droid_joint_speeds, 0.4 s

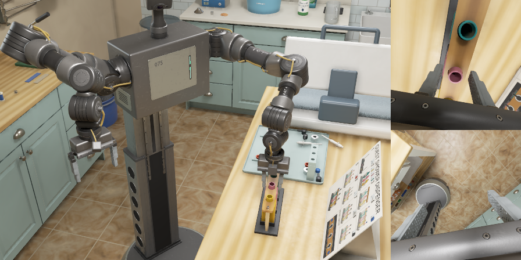R joints -19 132 17 113 -66 32 134, 418 -476 407, 0 0 -100, 0 -100 0, 110. L joints 89 14 -110 83 -70 1 108, 553 134 127, 0 0 -100, 78 63 0, 48. Torso joints 925. Base. Camera 1488 -884 1230, -69 50 -53, 60 80 -3

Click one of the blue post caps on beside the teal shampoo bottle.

[0.00, 0.00, 0.01, 0.00, 0.00, 0.00, 0.01, 0.00, 0.17, 0.42, -0.13, 0.71, 0.07, -0.09, 0.34, 0.57, -0.001, 0.000, 0.000, 0.000]
